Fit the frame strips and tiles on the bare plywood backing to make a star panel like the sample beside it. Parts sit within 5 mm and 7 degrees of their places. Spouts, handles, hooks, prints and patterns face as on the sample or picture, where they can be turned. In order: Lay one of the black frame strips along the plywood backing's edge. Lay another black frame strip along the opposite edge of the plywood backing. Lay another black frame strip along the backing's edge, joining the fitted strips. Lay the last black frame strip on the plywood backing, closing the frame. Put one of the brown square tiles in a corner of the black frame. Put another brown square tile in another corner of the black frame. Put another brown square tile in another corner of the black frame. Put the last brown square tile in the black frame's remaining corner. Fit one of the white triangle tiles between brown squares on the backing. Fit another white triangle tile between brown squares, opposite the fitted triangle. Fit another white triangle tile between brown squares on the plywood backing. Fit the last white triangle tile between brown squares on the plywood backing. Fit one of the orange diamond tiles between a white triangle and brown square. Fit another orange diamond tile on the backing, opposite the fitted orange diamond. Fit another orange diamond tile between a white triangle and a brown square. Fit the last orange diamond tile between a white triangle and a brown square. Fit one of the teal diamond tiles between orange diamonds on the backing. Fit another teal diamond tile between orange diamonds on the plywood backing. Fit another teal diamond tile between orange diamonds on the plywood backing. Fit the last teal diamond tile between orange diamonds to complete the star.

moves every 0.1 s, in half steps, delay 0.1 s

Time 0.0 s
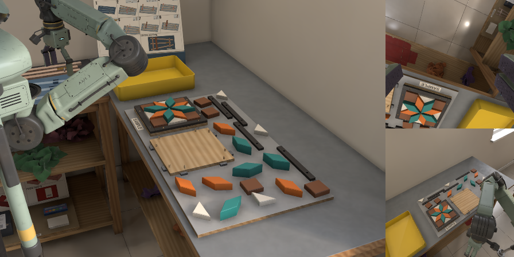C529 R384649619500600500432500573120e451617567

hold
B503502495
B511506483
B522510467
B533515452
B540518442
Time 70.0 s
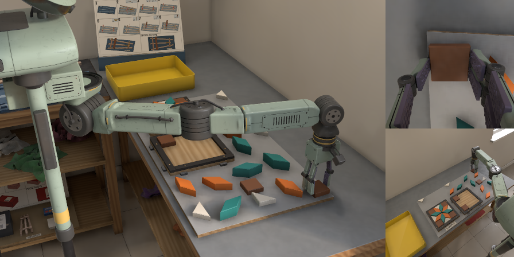C529 R590708535500600500409500458054e500650530

hold
hold
hold
hold
hold
R500490500
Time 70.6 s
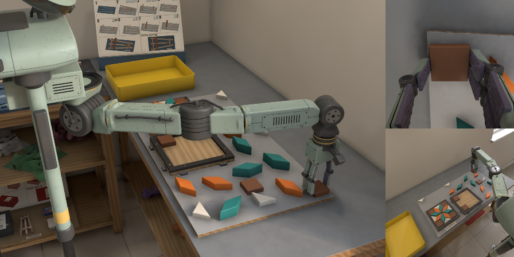C529 R590708535500600500409500458053e500650530

R499480501
R488462508
R475452517
R453450532
R431460543500502500500
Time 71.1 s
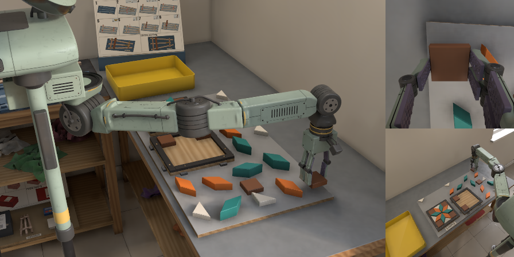C529 R586699537500600499409500458053e498646526

R418474553
R415488555503502503500
R417496557503502503500
R417498557
R414500557
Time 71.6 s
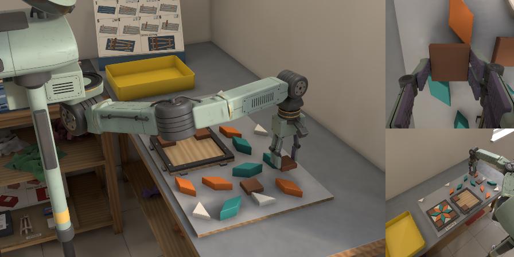C529 R564694551501600499408501460053e486638508

R414502557501502501500
R417500557
R415500558
R417500557501502501500
R418500555
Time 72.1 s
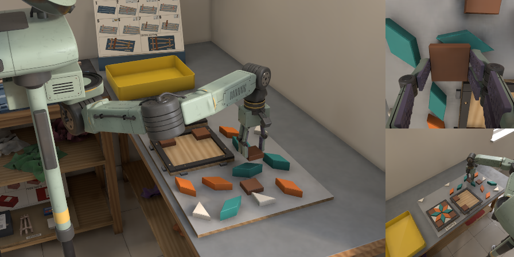C529 R541695566501600499408501461053e479633501

R417506557500502503500
R417512557e500494503
R425520552501502501500e504506502
R437526544e506506503
R454524533
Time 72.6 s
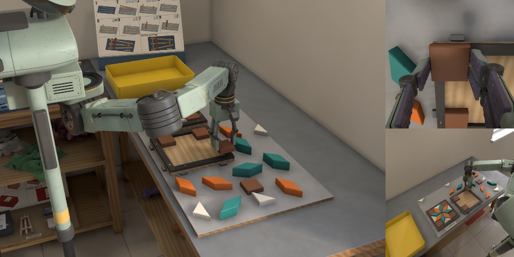C529 R520698580501600499407500463053e477630501

R474514519
R487506509
hold
hold
hold
R501502499
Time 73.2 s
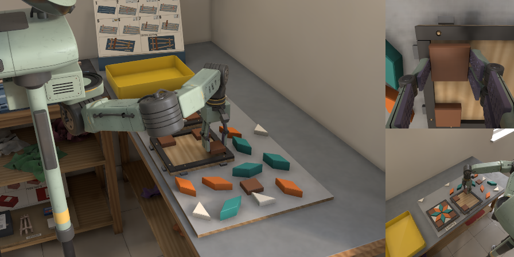C529 R514701584500600500407500463053e478631502

R503506500
R503510500
R500512500
R500512500
R501510499
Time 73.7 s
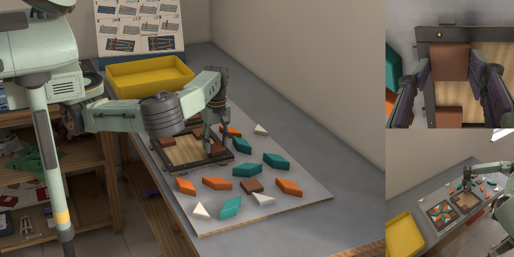C529 R515703584500600500407500463053e478632502

R503510497
R503508497
R503506500
hold
hold
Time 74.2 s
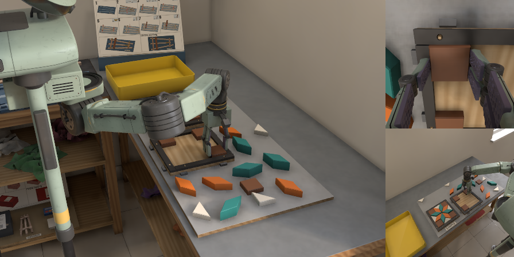C529 R515705584500600500407500463053e479633502

hold
R500502500500500500510
R500500500500500500509
hold
hold
hold
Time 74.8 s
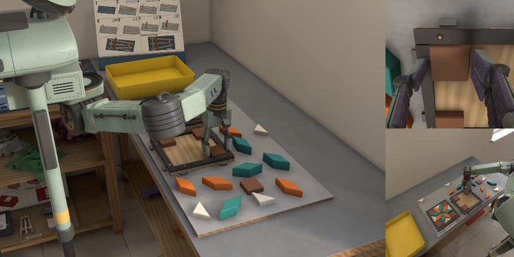C529 R515705584500600500407500463063e479633502

hold
R500492500
R501482499500500500506
R506474489
R513468475
R525472453
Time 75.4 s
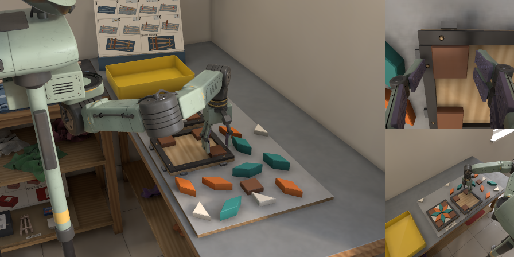C529 R516701582500600500407500463069e478631501

R536482435
R542492424
R543498423
R543500423500502500500
R544500420
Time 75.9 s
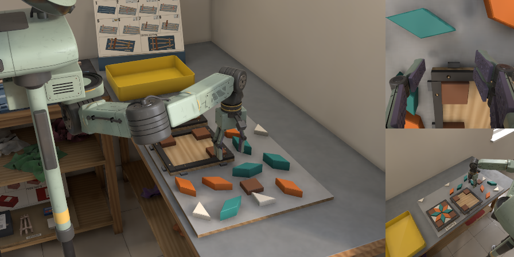C529 R527697564500600500407500463069e471632494

R544502420e480516478
R542506424e487520482
R539512430
R534516439
R525516456
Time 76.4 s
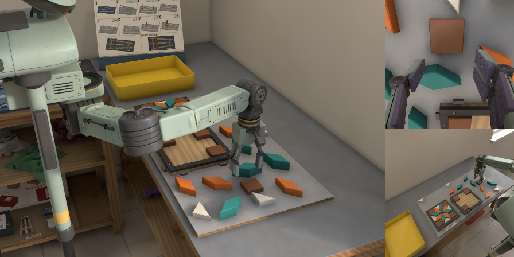C529 R538699543499600500407500464069e466636489

R515512475
R506506489
hold
hold
hold
R501506499
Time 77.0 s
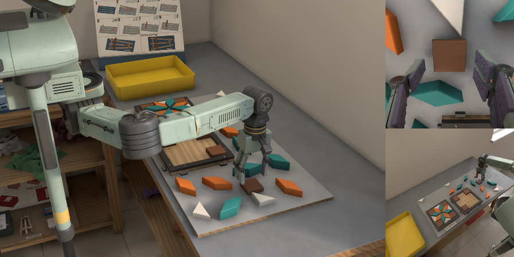C529 R541701539500600500407500464069e466638488

R501514499
R500522500
R500524503
R501522501
R500518500500500500490
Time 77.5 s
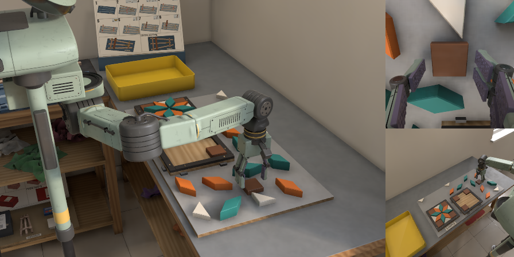C529 R541705538500600500407500464069e466640488

R500512500
R500508500
hold
hold
R500498500500500500487
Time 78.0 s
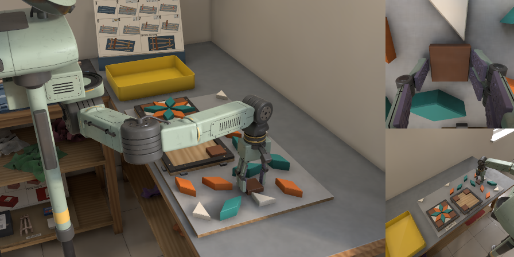C529 R541708538500600500407500464059e467641488

hold
R500500500
hold
hold
hold
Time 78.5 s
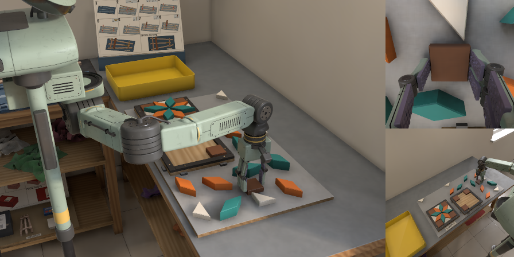C529 R541708538500600500407500464054e467641488

hold
hold
R500490500
R500478500
R500462500
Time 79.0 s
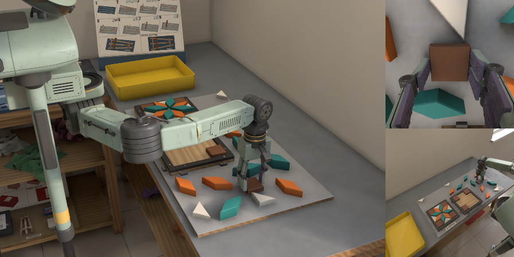C529 R541707539500600500407500464053e466641488

R497452500
R487454506
R475462514
R453474529
R434488541
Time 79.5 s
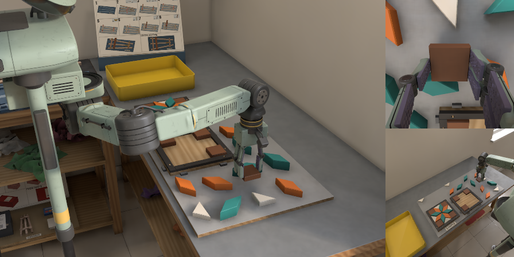C529 R537696541500600500407500464053e464635488

R421496547
R417498548e474492486
R415500550
R417502551
R417500551
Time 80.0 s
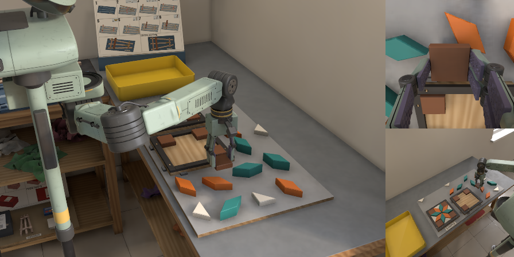C529 R515695553500600499407500464053e457631485

R418500550
R418506550
R420512548
R424520544501498501500
R437526538e511502506
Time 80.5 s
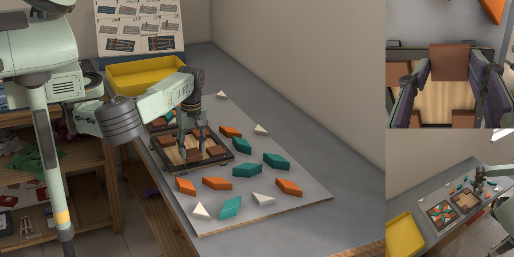C529 R491697568500600499407500463053e455626485

R455522528e513506505
R472514517
R488508508
hold
hold
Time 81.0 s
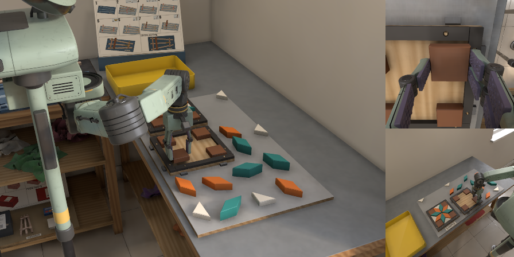C529 R484701572500600500407500463053e457627486

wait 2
R500504500
R500508500
R500510500
R500510500
R500510500
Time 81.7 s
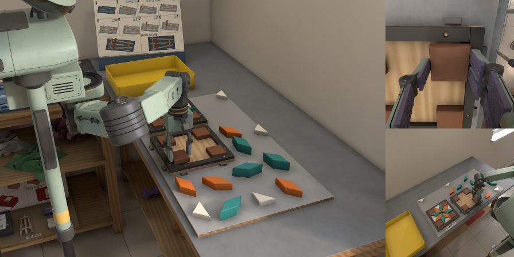C529 R484702572500600500407500463053e457627486

R500510497
R499510496
R499508499
hold
R500502500
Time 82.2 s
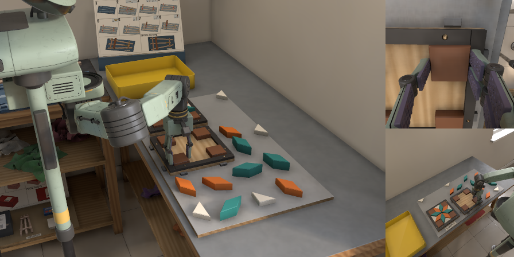C529 R484705571500600500407500463053e458628486

hold
hold
R500500500500500500510
R500500500500500500509
hold
hold
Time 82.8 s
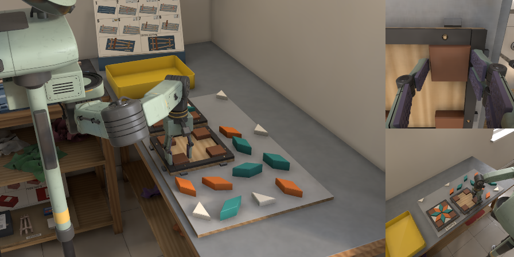C529 R484705571500600500407500463061e458628486

hold
hold
R500490500
R500480497500500500486
R504468486
R509462471
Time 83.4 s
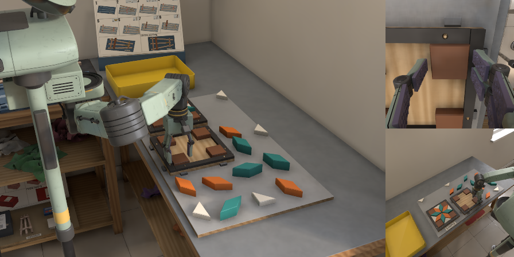C529 R484703571500600500407500463062e457627486

R514466447
R518476424500498500500
R521486410e423530459
R523494406
R523498406
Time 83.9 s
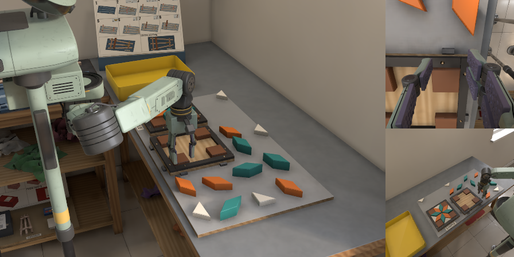C529 R488695555500600501407500462049e441630478

R523500406497498500500
R523502409
R524502405500498500500
R524504408500498500500
R523510406
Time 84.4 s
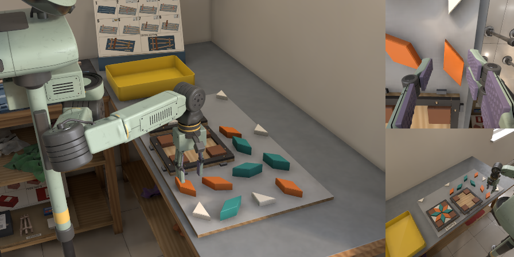C529 R495695530500600501408500461049e425636473

R521520416
R518524430e483526494
R514522450
R509514471499498499500
R504506486
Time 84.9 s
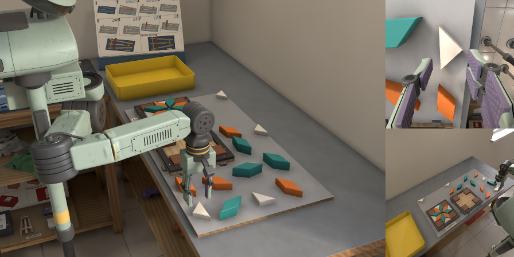C529 R500700510500600501408500460049e418643471

R500502497
hold
hold
R501506501
R501514501
